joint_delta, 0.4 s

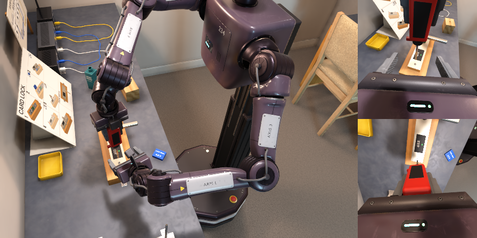R joints 104 -13 -118 56 -71 28 58, 538 86 270, 0 0 -100, -98 -22 0, 42. L joints 25 45 -27 83 -66 17 -159, 523 147 207, 19 -86 -47, -98 -22 1, 89. Torso joints 859. Base. Camera 579 703 1066, -27 -58 -77, -93 36 5

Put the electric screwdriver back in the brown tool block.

R553641531697498462547490 L384476544645630340612474 B500500500
